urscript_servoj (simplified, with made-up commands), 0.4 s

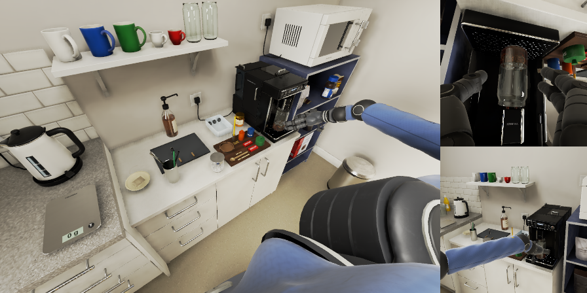R joints 117 114 -124 94 -33 14 -25, 582 -895 134, 81 13 -57, -16 99 0, 97, tips 0 -60 177, 15 59 178, -15 59 178. Torso joints 725. Base. Head -34 44. Camera 120 -57 745, 60 -41 -69, -57 -82 -1
servoj([2.0503, 1.9854, -2.1714, 1.6332, -0.5695, 0.2487, -0.4442])
rq_move(93)
set_thumb([0.000, -0.060, 0.177])
set_index([0.015, 0.059, 0.178])
set_middle([-0.015, 0.059, 0.178])
set_torso([0.725])
set_base([0.000, 0.000, 0.0000])
set_head([-0.6012, 0.7601])

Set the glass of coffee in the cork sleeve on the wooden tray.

servoj([2.0759, 1.9471, -2.2088, 1.6204, -0.5483, 0.2346, -0.4207])
rq_move(92)
set_thumb([0.000, -0.061, 0.177])
set_index([0.015, 0.059, 0.179])
set_torso([0.724])
set_base([0.000, 0.000, 0.0012])
set_head([-0.5996, 0.7593])
